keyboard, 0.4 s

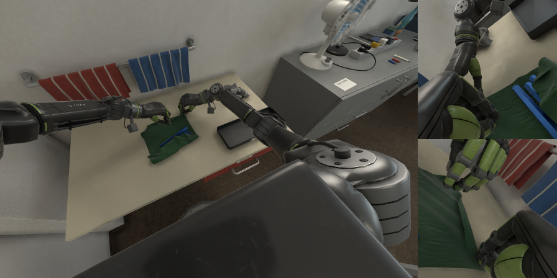R -136 554 519, -43 90 3, -90 -43 5, 0, tips 15 48 122, 23 52 126, 5 47 124, -12 47 122, -28 48 110. L -198 508 418, 19 97 14, -79 24 -56, 0, tips 15 -45 123, 22 -53 126, 4 -50 125, -12 -51 122, -27 -53 109. Base. Head -26 57. Camera 1348, 0 84 54, 100 0 0

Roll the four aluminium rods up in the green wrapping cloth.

L> d45 f30 w4 k1 e3 j2
